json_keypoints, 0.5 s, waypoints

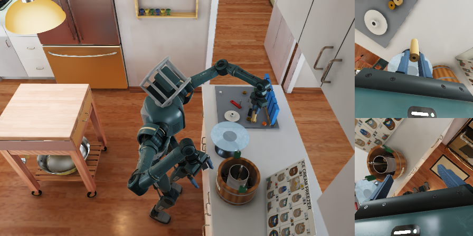R 390 -380 372, 42 0 -91, -32 -94 -15, 110. L 551 245 276, -2 1 -100, 72 -70 -2, 22. Base. Camera 513 -1063 1507, -24 64 -73, 94 35 0
{"right": {"points": [339.2, -379.7, 480.8, 410.6, -318.9, 381.6, 369.1, -440.7, 362.5]}, "left": {"points": [552.5, 243.5, 396.1, 565.5, 230.5, 275.6, 535.6, 259.6, 276.5]}, "base": [0.0, 0.0, 0.000]}

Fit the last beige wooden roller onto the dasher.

{"right": {"points": [338.9, -381.7, 480.3, 410.2, -320.3, 381.4, 368.8, -441.9, 361.5]}, "left": {"points": [552.5, 242.9, 396.3, 564.5, 231.0, 275.9, 536.5, 258.2, 276.8]}, "base": [-11.3, -66.1, 0.002]}
